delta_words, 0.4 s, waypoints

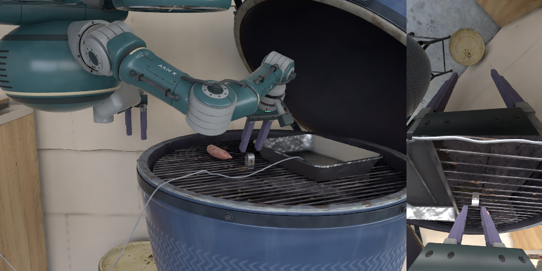R 118 255 1007, -17 86 48, -94 0 -34, 31. L -231 316 1413, 0 100 0, -67 0 74, 80. Camera 1142, 0 22 98, 100 0 0

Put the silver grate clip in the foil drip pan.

R left 3 down 33 near 1 ccw 1 tipleft 1 L right 0
